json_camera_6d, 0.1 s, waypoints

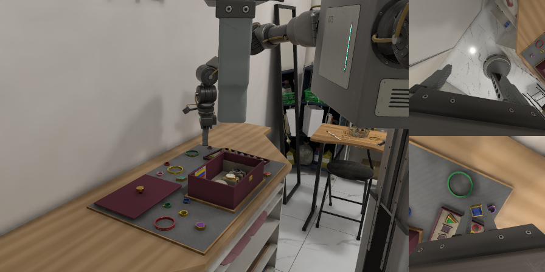R 3 22 1458, -2 94 33, -8 -33 94, 24. L 23 -42 307, -2 95 32, 4 -32 95, 110. Base. Camera 552, 2 -95 -32
{"right": {"position": [0.003, 0.022, 1.458], "rotation": [-0.997, 0.005, -0.081, -0.078, -0.328, 0.941], "gripper": 0.024}, "left": {"position": [0.023, -0.042, 0.307], "rotation": [-0.999, -0.028, 0.031, 0.039, -0.324, 0.945], "gripper": 0.110}, "base": [0.000, 0.000, 0.000]}

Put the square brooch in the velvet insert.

{"right": {"position": [0.061, 0.050, 1.367], "rotation": [-0.859, -0.175, 0.480, 0.511, -0.267, 0.817], "gripper": 0.000}, "left": {"position": [0.023, -0.041, 0.307], "rotation": [-0.999, -0.028, 0.031, 0.039, -0.324, 0.945], "gripper": 0.110}, "base": [0.000, 0.000, 0.000]}
